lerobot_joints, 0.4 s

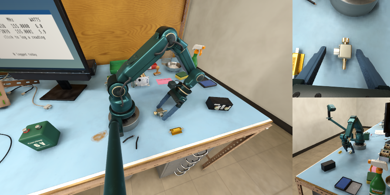R joints -3 45 95 2 75 2, 186 -25 26, -57 0 -82, 1 100 0, 70. Camera 22 -319 414, 20 72 -66, 96 -27 0
{"j1.pos": -2.6, "j2.pos": 44.7, "j3.pos": 95.3, "j4.pos": 1.8, "j5.pos": 75.1, "j6.pos": 2.1, "grip.pos": 87}

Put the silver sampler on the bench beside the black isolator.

{"j1.pos": -2.6, "j2.pos": 45.0, "j3.pos": 95.9, "j4.pos": 1.8, "j5.pos": 74.1, "j6.pos": 2.1, "grip.pos": 37}
